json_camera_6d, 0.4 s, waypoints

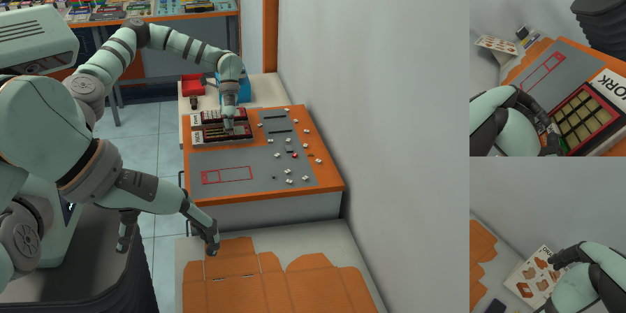R -77 98 472, 4 80 60, 100 -5 0, 81, tips 13 -10 103, 18 89 104, 3 90 105. L -26 -79 1299, -6 81 59, -17 -59 79, 5, tips 14 -26 90, 15 -50 92, 5 -36 58. Base. Camera 1666, -4 -80 -60
{"right": {"position": [-0.077, 0.098, 0.472], "rotation": [-0.027, -0.596, 0.803, 0.999, -0.051, -0.004], "gripper": 0.081, "thumb": [0.013, -0.010, 0.103], "index": [0.018, 0.089, 0.104], "middle": [0.003, 0.090, 0.105]}, "left": {"position": [-0.026, -0.079, 1.299], "rotation": [-0.984, 0.053, -0.168, -0.167, -0.586, 0.793], "gripper": 0.005, "thumb": [0.014, -0.026, 0.090], "index": [0.015, -0.050, 0.092], "middle": [0.005, -0.036, 0.058]}, "base": [0.000, 0.000, 0.000]}

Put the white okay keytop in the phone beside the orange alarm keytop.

{"right": {"position": [-0.077, 0.099, 0.471], "rotation": [-0.027, -0.599, 0.800, 0.999, -0.049, -0.003], "gripper": 0.081, "thumb": [0.013, -0.010, 0.103], "index": [0.018, 0.089, 0.104], "middle": [0.003, 0.090, 0.105]}, "left": {"position": [-0.027, -0.079, 1.300], "rotation": [-0.984, 0.053, -0.167, -0.166, -0.586, 0.793], "gripper": 0.002, "thumb": [0.014, -0.028, 0.089], "index": [0.015, -0.048, 0.090], "middle": [0.005, -0.036, 0.059]}, "base": [0.000, -0.001, -0.001]}
